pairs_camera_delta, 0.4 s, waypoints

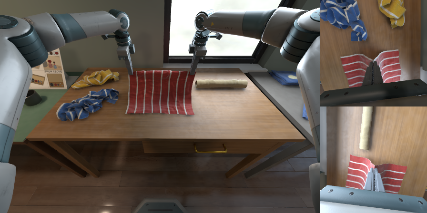R 189 -202 706, 0 60 80, 0 80 -60, 3. L -173 -203 708, 0 60 80, 0 -80 60, 3. Base. Head 0 45. Camera 1330, 0 -70 -71

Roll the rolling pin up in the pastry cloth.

R: position x=+1 y=-58 z=-48 rotation rx=+4.9 ry=+0.4 rz=-0.3 grip=-3 | L: position x=+0 y=-58 z=-48 rotation rx=+4.8 ry=+0.1 rz=+0.0 grip=-2 | base forward=+0 left=+0 turn_left=+0.0 | head pan=+0.0 tilt=-0.1
